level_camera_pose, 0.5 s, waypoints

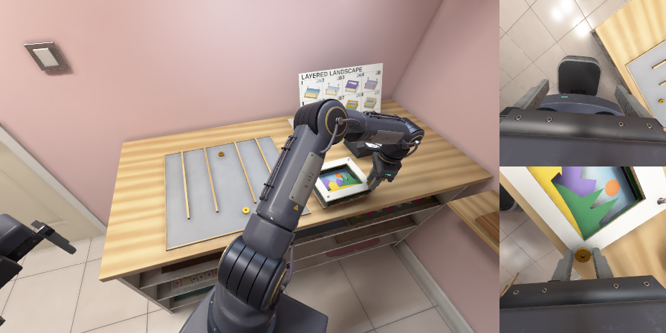R 435 616 483, 0 100 0, 24 0 97, 33. L -362 399 105, 0 100 0, 43 0 90, 110. Base. Head -64 48. Camera 691, 0 74 67, 100 0 0
R609654371500600500524500597033 L409600276500600500543500590110 B500500500 E500500

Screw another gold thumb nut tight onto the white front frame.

R609654371501600500496500600000 E501500
